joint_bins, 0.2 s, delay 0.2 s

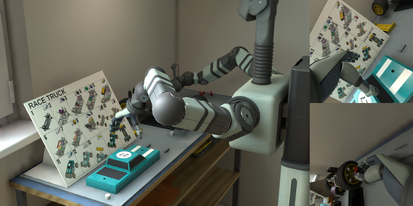R joints 109 48 23 70 -44 -34 55, 616 -242 78, 5 100 6, 80 0 -60, 5, tips 12 30 104, 20 48 105, 5 47 105, -8 36 47. L joints 146 64 59 129 69 -1 -36, 442 258 114, 0 1 -100, -98 17 1, 81, tips 13 16 99, 17 -95 101, 4 -96 102, -11 -96 99. Torso joints 578. Base. Camera -366 1506 772, 46 -82 -35, -88 -48 -1

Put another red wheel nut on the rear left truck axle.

130 127 127 131 130 130 128 0 128 128 128 128 128 128 128 128 128 128 128 128 128 128 128 128 128 128 128 255 128 128 128 128 128 128 128 128 128 128 128 128 128 128 128 128
